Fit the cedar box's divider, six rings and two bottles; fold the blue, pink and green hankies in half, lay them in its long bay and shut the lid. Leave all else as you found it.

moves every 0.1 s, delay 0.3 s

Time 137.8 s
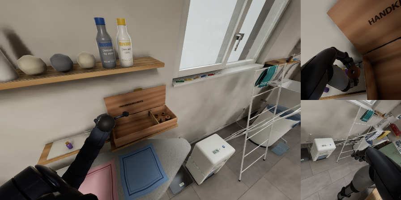C535 R649538237500600500543500590096t515488623i521606624m504606625r487607622l472604602e632557176 L438626359485596522557526422030t515477624i524432626m506432625r490458556l478458551e419632276 E526534

L540499512499513500500
L542500514497512500500
L543500516495512499500
L544500516495511499500
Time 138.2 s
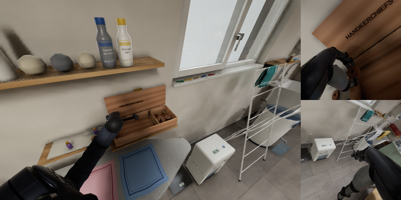C535 R649537237500600500543500590096t515488623i521606624m504606625r487607622l472604602e632557176 L454625364488596527537529412030t515477624i524432626m506432625r490458556l478458551e421632281 E526534

L544499515495511499500
L544499514495511498500
L543500515495511498500
L542500515495511499500e524491522
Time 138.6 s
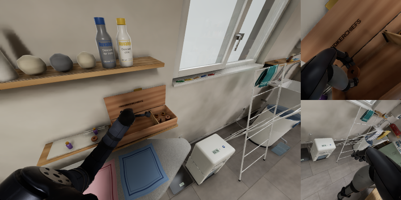C535 R649538237500600500543500590096t515488623i521606624m504606625r487607622l472604602e632557175 L476625371493598521519522404030t515477624i524432626m506432625r490458556l478458551e434631295 E526534

L541499514495511499500
L539499514496510499500
L537500513496509498500
L534500512496508499500
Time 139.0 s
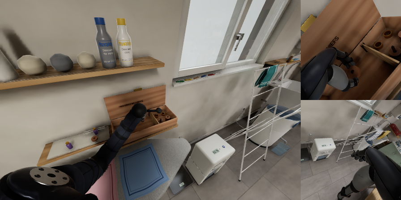C535 R649538237500600500543500590096t515488623i521606624m504606625r487607622l472604602e632557176 L494625377497599514503514401030t515477624i524432626m506432625r490458556l478458551e446627305 E526534

L531501511497507499500
L528502510498505499500
L525504510498502499500
L522505509498501500500
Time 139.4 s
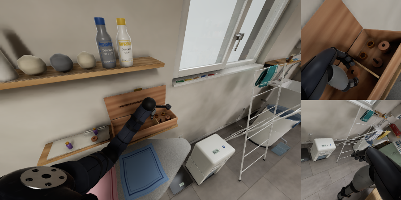C535 R649538237500600500543500590096t515488623i521606624m504606625r487607622l472604602e632557176 L508625382499600508492508401030t515477624i524432626m506432625r490458556l478458551e454624310 E526534

L519507507
L514507506499500500500e507495504
L510508504e501495505
L506508503e497497504
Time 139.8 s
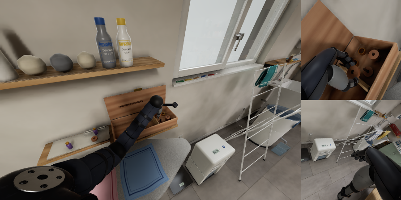C535 R649538237500600500543500590096t515488623i521606624m504606625r487607622l472604602e632557176 L520628386500600504488504401030t515477624i524432626m506432625r490458556l478458551e464620313 E526534

L502509502e495499502
L500508500t502485497i500507498r500499499
L500506500
L500503500
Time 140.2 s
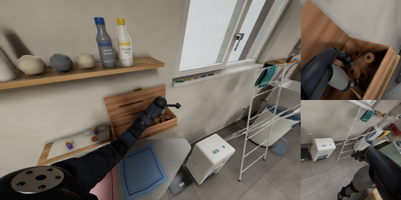C535 R649538237500600500543500590096t515488623i521606624m504606625r487607622l472604602e632557176 L523631388500600504489504401030t515477624i524432626m506432625r490458556l478458551e464618315 E526534

hold
hold
hold
L500502500
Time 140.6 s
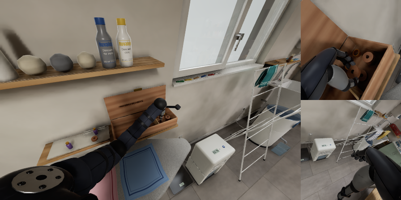C535 R649538237500600500543500590096t515488623i521606624m504606625r487607622l472604602e632557176 L523633388500600504489504401030t515477624i525432625m506432625r490457556l478458551e463619315 E526534

L500504500
L500506500
L499507500
L499507500
L500506500
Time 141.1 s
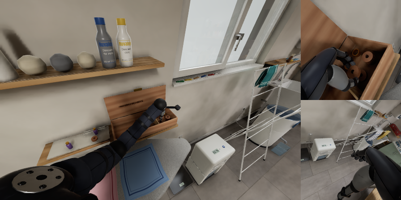C535 R649538237500600500543500590096t515488623i521606624m504606625r487607622l472604602e632557176 L523634388500600504489504401030t515477624i525432625m506432625r490457556l478458551e463619314 E526534

L500507500
L500507500
L500507500
L500507500
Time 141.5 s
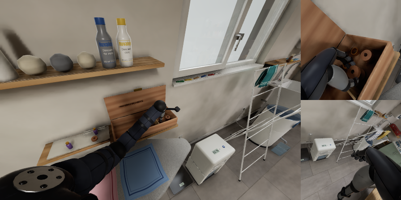C535 R649538237500600500543500590096t515488623i521606624m504606625r487607622l472604602e632557176 L523637388500600504489504401030t515477624i525432625m506432625r490457556l478458551e463620313 E526534

L499508500
L499507500
L500506500
L500504500
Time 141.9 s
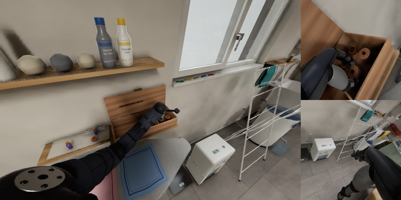C535 R649538237500600500543500590096t515488623i521606624m504606625r487607622l472604602e632557176 L523641388500600504489504401030t515477624i525432625m506432625r490457556l478458551e462621312 E526534

L500502500
hold
hold
Lt502489498i499506499m499505498
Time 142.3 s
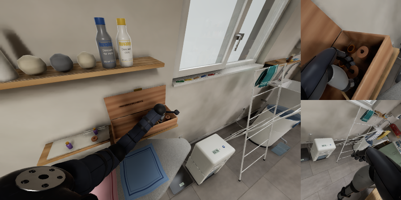C535 R649538237500600500543500590096t515488623i521606624m504606625r487607622l472604602e632557176 L523643388500600504489504401030t515477624i525432625m506432625r490457556l478458551e462622312 E526534

Lt501496500i500502500m500502500
Lt500501500i500499500m500499500
Lt499502500i500498500m501497500
Lt500503500i500497500m500496500
Lt500504500i500496500m500496500
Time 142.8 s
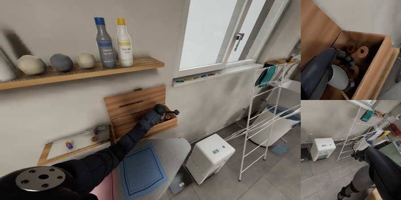C535 R649538237500600500543500590096t515488623i521606624m504606625r487607622l472604602e632557176 L523643388500600504489504401032t516478625i525431626m506432626r490457556l478458551e462622312 E526534

Lt500503500i499495500m500495500r500502504l500502504
Lr500501503l500501503
Lr500502506l501502506
Lr500501504l501501504
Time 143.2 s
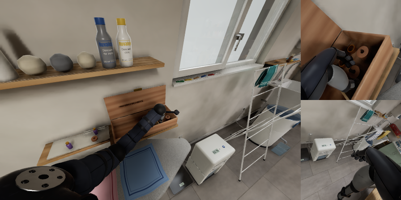C535 R649538237500600500543500590096t515488623i521606624m504606625r487607622l472604602e632557176 L523643388500600504489504401041t515482625i525426626m506426626r490458557l478459552e462622312 E526534

Ll500500503
Lr500500502l500500502
Lr500500502
Lr500500502
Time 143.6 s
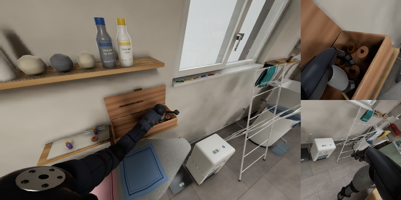C535 R649538237500600500543500590096t515488623i521606624m504606625r487607622l472604602e632557176 L523643388500600504489504401044t515482625i524424626m507424625r490460563l478461558e462622312 E526534

Lr500500502l501500501
Lt500501500m500499500
L500495500
L500490500
L500484500
L499481499
L494478498501500500500
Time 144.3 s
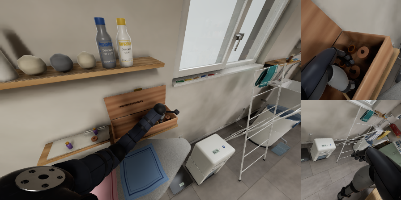C535 R649538237500600500543500590096t515488623i521606624m504606625r487607622l472604602e632557176 L523641388500600504489504401045t515483625i524424626m507423626r490460566l479461559e462622312 E526534

L488477496502500500500
L480477493504499499500
L471479490505499499500
L463486487505496500500
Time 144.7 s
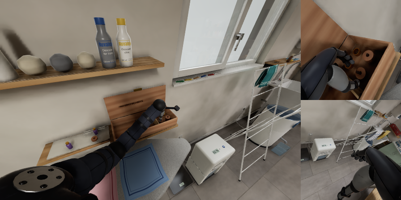C535 R649538237500600500543500590096t515488623i521606624m504606625r487607622l472604602e632557176 L521633387500600505489505401045t515483625i524424626m507423626r490460566l479461559e462620314 E526534

L458493485505493501500e466509489
L455498484504492501500
L453500484504491501500
L453500483504490501500
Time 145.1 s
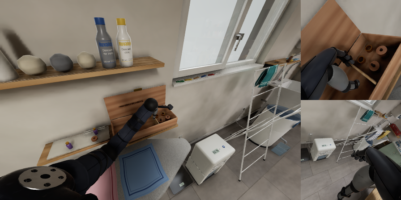C535 R649537237500600500543500590096t515488623i521606624m504606625r487607622l472604602e632557175 L506625382500599514495514401045t515483625i524424626m507423626r490460566l479461559e449623310 E526534

L453500483504490501500
L452501483504490501500
L452501483504490500500
L453500483504490501500
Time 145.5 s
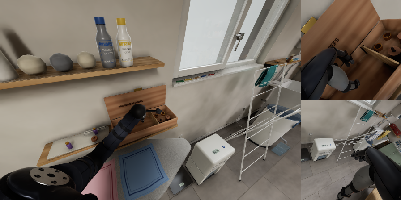C535 R649537237500600500543500590096t515488623i521606624m504606625r487607622l472604602e632557175 L485624375497598520508520402045t515483625i524424626m507423626r490460566l479461559e434627301 E526534

L454501483504490501500
L454501483504490501500
L456500484504489501500e473496471
L461501486501487500500e482497478
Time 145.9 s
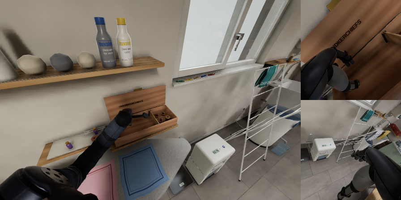C535 R649537237500600500543500590096t515488623i521606624m504606625r487607622l472604602e632557175 L465625367493596526522527406045t515483625i524424626m507423626r490460566l479461559e420628289 E526534

L466502489498485499500e493500486
L469502490497484498500e499502492
L471503491497483498500e500503494
L472503491496484498500
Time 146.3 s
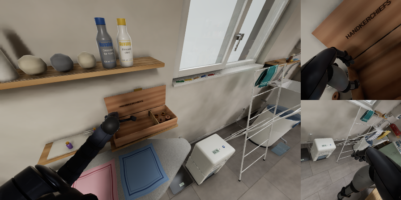C535 R649538237500600500543500590096t515488623i521606624m504606625r487607622l472604602e632557176 L447625361489596526540529413045t515483625i524424626m507423626r490460566l479461559e412628279 E526534

L472502491496484498500
L473502491497485498500
L475502491497486498500
L476501492497487498500
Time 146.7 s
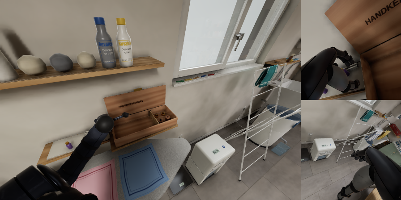C535 R649538237500600500543500590096t515488623i521606624m504606625r487607622l472604602e632557175 L436626357487597520558523422045t515483625i524424626m507423626r490460566l479461559e412628277 E526534

L477501493497487498500
L478502493497488499500
L480502494497489499500e507504500
L482504496498489498500e518510501
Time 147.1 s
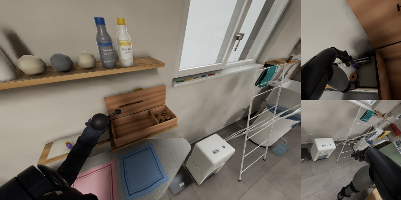C535 R649538237500600500543500590096t515488623i521606624m504606625r487607622l472604602e632557176 L423627353488599512576517437045t515483625i524424626m507423626r490460566l479461559e413629275 E526534

L485507498498490497500e523512502
L488510500497492496500e518508502
L490512502497493496500e511504503
L491513502498494496500
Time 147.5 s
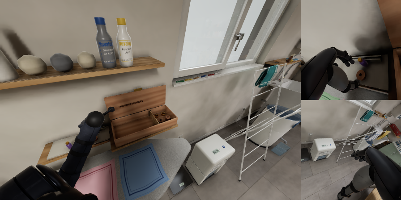C535 R649537237500600500543500590096t515488623i521606624m504606625r487607622l472604602e632557175 L416629351490599506586512450045t515483625i524424626m507423626r490460566l479461559e419633275 E526534

L493514502498495497500
L496515501499497498500
L498516500
L499516500500499500500
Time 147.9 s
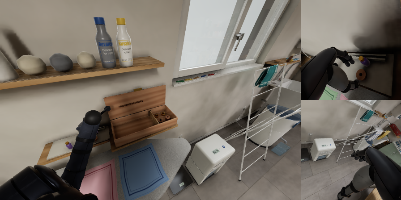C535 R649537237500600500543500590096t515488623i521606624m504606625r487607622l472604602e632557175 L412634351495600502590505457045t515483625i524424626m507423626r490460566l479461559e422634276 E526534

L499515500
L500513500
L500512500
L500510500
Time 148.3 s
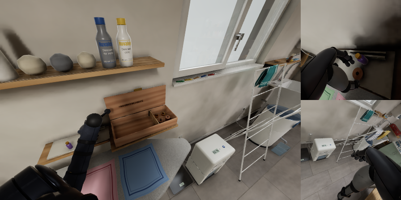C535 R649537237500600500543500590096t515488623i521606624m504606625r487607622l472604602e632557175 L411641351496600501591504459045t515483625i524424626m507423626r490460566l479461559e425636272 E526534

L500508500
L500505500
L500504500
hold
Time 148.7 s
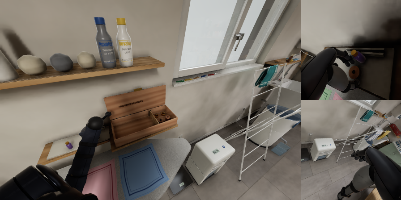C535 R649537237500600500543500590096t515488623i521606624m504606625r487607622l472604602e632557175 L412646351496600501591504459045t515483625i524424626m507423626r490460566l479461559e426637270 E526534

hold
hold
Lt500491500i500506500m500509500
Lt500488500m500512500
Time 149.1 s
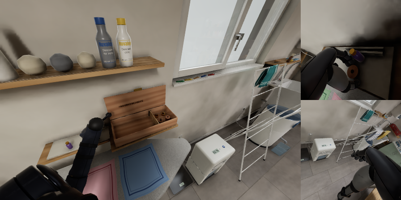C535 R649537237500600500543500590096t515488623i521606624m504606625r487607622l472604602e632557175 L412647351496600501591504459045t515483625i524424626m507423626r490460566l479461559e426637269 E526534

Li500507500m500506500
Lt500501500i500507500
L500501500t500495498i499504499m500504498
Lt501489497i499505498m499507497r500500497l500500498
Lt501487497m500505498
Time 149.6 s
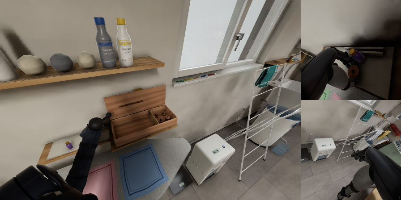C535 R649537237500600500543500590096t515488623i521606624m504606625r487607622l472604602e632557176 L412647351496600501591504459032t515477625i524430626m507430626r490460566l479461559e426637269 E526534

Lm500504499r500500497l501500497
Lr500500497
Li499505499l501499498
Lr500500497l500500498
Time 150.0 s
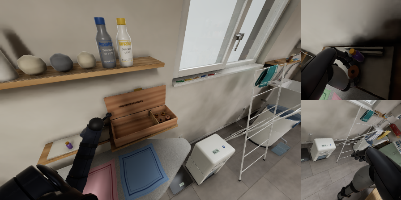C535 R649537237500600500543500590096t515488623i521606624m504606625r487607622l472604602e632557175 L412647351496600501591504459031t515477624i524431625m506432625r490460563l479461557e426637269 E526534

hold
Li499506499m500505499r500499497l500500498
Lt501488498l500499498
Lr500499498l500499498
L499498500t501487497m500506498r500499498
L499494500l500499499
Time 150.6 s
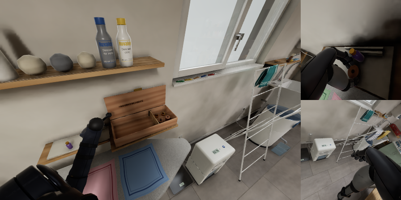C535 R649537237500600500543500590096t515488623i521606624m504606625r487607622l472604602e632557175 L412647351496600501591504459031t515476624i524430625m507432625r490459558l479460553e426637269 E526534

L500489500r499499499l500499499
L500484500t501487497i499507498r499498499
L500480500500501500500
L501477499t501486497e492494511
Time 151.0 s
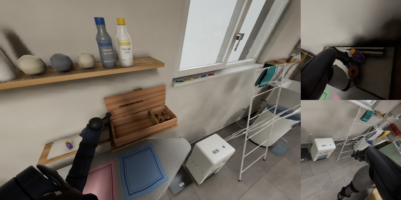C535 R649537237500600500543500590096t515488623i521606624m504606625r487607622l472604602e632557175 L411645351496600501591504459030t515476624i524430626m507432625r490458556l478459552e426636270 E526534

L504476499501503502500m499507498
L508477498502506504500
L513480498503508505500
L518483499503511506500
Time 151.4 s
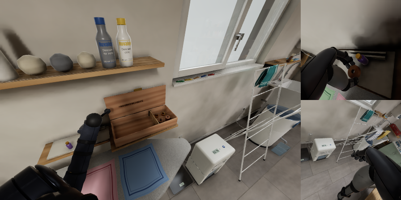C535 R649538237500600500543500590096t515488623i521606624m504606625r487607622l472604602e632557176 L412636351496600502590505458030t515476624i524430625m507432625r490457556l478458551e423634275 E526534

L522488503504513505500
L525493507504515504500
L527497509503516503500
L528499509503516502500
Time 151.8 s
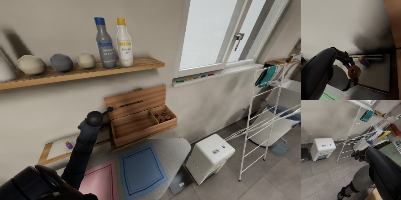C535 R649538237500600500543500590096t515488623i521606624m504606625r487607622l472604602e632557176 L417629351489599507584513448030t515476624i524430625m506432625r490457556l478458551e421634275 E526534

L528498509503516502500
L529498509503516502500e497499501
L528498510503515502500e496498502
L528498510504515502500e497499502
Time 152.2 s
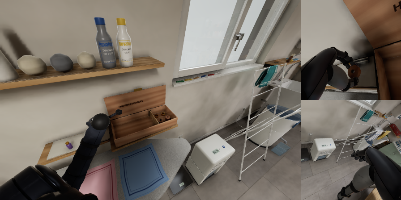C535 R649538237500600500543500590096t515488623i521606624m504606625r487607622l472604602e632557176 L428627355486598515569520431030t515476624i524430625m506432625r490457556l478458551e421634274 E526534

L528498509504516502500
L528498509503516502500
L530498510502515501500
L534499512500513500500
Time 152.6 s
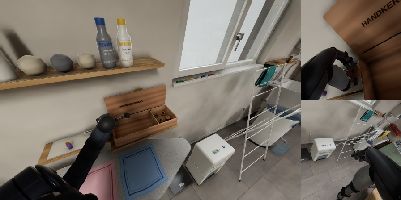C535 R649538237500600500543500590096t515488623i521606624m504606625r487607622l472604602e632557176 L441626359487597522551526418030t515476624i524430625m506432625r490457556l478458551e420633276 E526534

L538499514498512500500
L542500515496511500500t500486497
L543500515495510499500
L544499515495509499500
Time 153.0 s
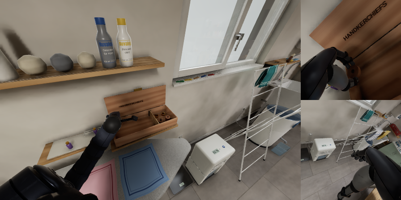C535 R649537237500600500543500590096t515488623i521606624m504606625r487607622l472604602e632557176 L457625365491596527529529409030t515476624i524430625m506432625r490457556l478458551e424632283 E526534

L544499515495509499500
L544500515495510499500
L543500515495510499500
L542499515495509499500
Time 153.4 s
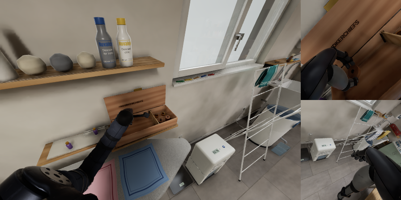C535 R649537237500600500543500590096t515488623i521606624m504606625r487607622l472604602e632557175 L476625371495598521515522403030t514476624i524430625m506432625r490457556l478458551e436631295 E526534

L540499514495508499500
L538500513496508499500e523489518
L535500512497508499500
L532500511497507499500
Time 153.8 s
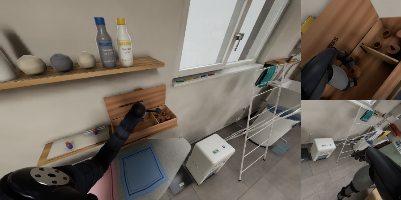C535 R649537237500600500543500590096t515488623i521606624m504606625r487607622l472604602e632557175 L492625377497599514503515401030t514476624i524430625m506432625r490457556l478458551e446629303 E526534

L530502511497505499500
L527503510497503499500
L524505509
L520506508499500500500e513492507
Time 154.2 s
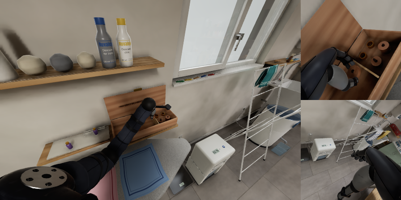C535 R649538237500600500543500590096t515488623i521606624m504606625r487607622l472604602e632557176 L508625382499600508491508401030t514476624i524430625m506432625r490457556l478458551e456624310 E526534

L516507507499500500500e506492508
L512507505e502493507
L507508503499500500500e500497503
L504509502
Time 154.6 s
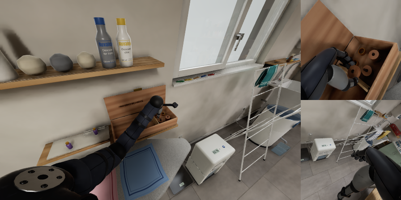C535 R649538237500600500543500590096t515488623i521606624m504606625r487607622l472604602e632557176 L520627386500600505489504401030t514476624i524431625m506432625r490457556l478458551e464619314 E526534

L502508501
L501507500
L500505500
hold
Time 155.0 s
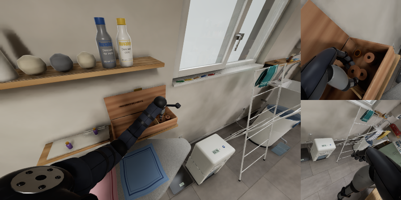C535 R649537237500600500543500590096t515488623i521606624m504606625r487607622l472604602e632557175 L523631388500600503489503401030t514476624i524431625m506432625r490457556l478458551e464618315 E526534

hold
hold
L499501500
L499503500
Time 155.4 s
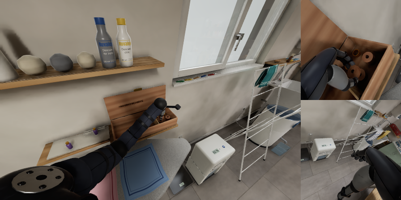C535 R649538237500600500543500590096t515488623i521606624m504606625r487607622l472604602e632557175 L523633388500600503489503401030t514476624i524431625m506432625r490457556l478458551e464619314 E526534

L499505500
L499506500
L499507500
L500507500
L500507500
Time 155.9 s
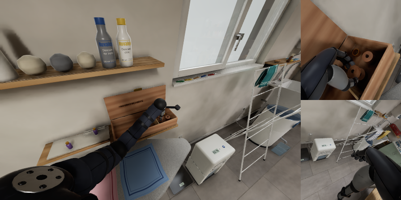C535 R649538237500600500543500590096t515488623i521606624m504606625r487607622l472604602e632557176 L523634388500600503489503401030t514476624i524430625m506432625r490457556l478458551e464620314 E526534

L500507500
L500507500
L500506500
L500505500
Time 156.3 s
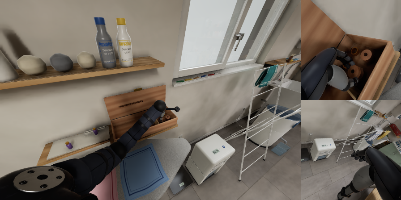C535 R649538237500600500543500590096t515488623i521606624m504606625r487607622l472604602e632557176 L523638388500600503489503401030t514476624i524431625m506432625r490457556l478458551e463621313 E526534

L500504500
hold
hold
hold
